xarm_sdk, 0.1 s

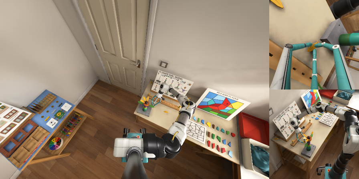R 464 -243 18, -46 33 -82, 17 94 28, 15, tips 0 -16 199, 6 4 196, -14 11 199. Base. Camera 52 -8 1156, 49 1 -87, 2 -100 0
arm.set_servo_cartesian([463.6, -243.4, 18.4, 161.4, -29.8, 179.0])
arm.set_gripper_position(71)
arm.move_thumb(0.0, -15.7, 198.6)
arm.move_index(6.4, 4.0, 196.1)
arm.move_middle(-14.2, 10.6, 199.3)
base.move(0.0, 0.0, 0.0)

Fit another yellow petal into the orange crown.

arm.set_servo_cartesian([463.7, -243.3, 27.5, 161.4, -29.8, 179.0])
arm.set_gripper_position(0)
arm.move_thumb(0.0, -9.5, 197.0)
arm.move_index(6.1, 3.8, 196.0)
arm.move_middle(-7.3, 2.0, 196.4)
base.move(0.0, 0.1, 0.0)
